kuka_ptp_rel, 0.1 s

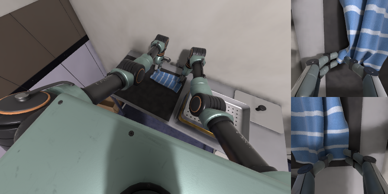R joints 52 -17 40 -8 -92 19, 642 -60 821, 2 4 -100, 99 -10 1, 27, tips 0 -25 145, 12 17 147, -12 22 147. L joints 59 -9 29 -5 -86 2, 677 143 821, 4 0 -100, -99 10 -4, 16, tips 0 21 146, 12 -12 147, -12 -12 147. Torso joints 685. Base. Camera 110 24 1427, 42 17 -89, 37 -93 0

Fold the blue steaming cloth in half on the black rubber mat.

R: PTP_REL {A1 -0.06, A2 -0.01, A3 0.13, A4 -0.02, A5 -0.06, A6 -0.01}
R: GRIP(23.4)
R: SET_index({index_x 0.0, index_y -1.2, index_z 0.0})
R: SET_middle({middle_x 0.0, middle_y -0.9, middle_z 0.2})
L: PTP_REL {A1 -0.09, A2 -0.01, A3 0.19, A4 -0.01, A5 -0.09, A6 -0.01}
L: GRIP(10.1)
L: SET_middle({middle_x 0.0, middle_y 1.6, middle_z -0.1})
